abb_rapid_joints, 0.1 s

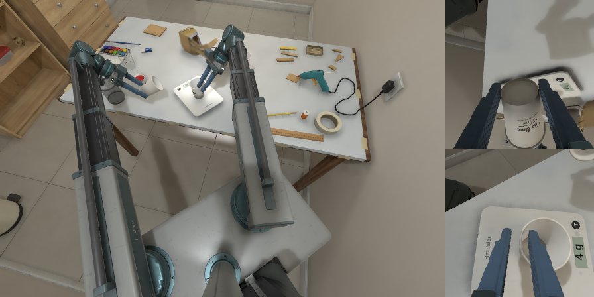R joints 27 104 101 39 -106 64, 598 -285 99, 2 66 -75, 100 5 8, 22. L joints -7 162 188 39 -108 -98, 704 -61 102, -38 -56 -74, 90 -42 -15, 48. Torso joints 540. Camera 16 -34 721, 39 -24 -89, -53 -85 0
T_ROB_R: MoveAbsJ [26.6,104.5,101.3,38.6,-105.9,64.2], vmax, fine, tool0;
T_ROB_R: g_MoveTo 21.6;
T_ROB_L: MoveAbsJ [-7.5,161.5,188.4,39.2,-107.7,-98.1], vmax, fine, tool0;
T_ROB_L: g_MoveTo 48.3;
Set_torso [540.0];

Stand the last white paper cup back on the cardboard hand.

T_ROB_L: MoveAbsJ [-7.5,161.6,188.4,39.3,-107.7,-98.1], vmax, fine, tool0;
T_ROB_L: g_MoveTo 47.6;
Set_torso [549.4];
